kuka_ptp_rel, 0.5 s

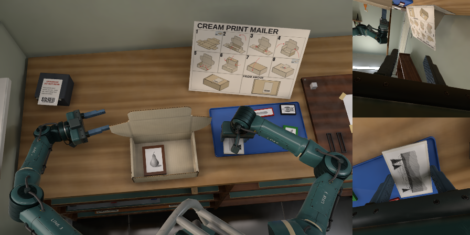R joints 68 43 -78 98 -106 88 -120, 471 -196 67, 1 1 -100, 12 99 1, 74. L joints 81 50 -121 55 25 78 56, 558 269 157, 22 -97 -4, 98 22 0, 54. Torso joints 395. Base. Camera 63 62 1298, 39 -4 -92, -10 -100 0

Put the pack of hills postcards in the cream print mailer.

R: PTP_REL {A1 3.47, A2 -9.10, A3 0.53, A4 8.88, A5 2.27, A6 7.09, A7 14.46}
R: GRIP(65.0)
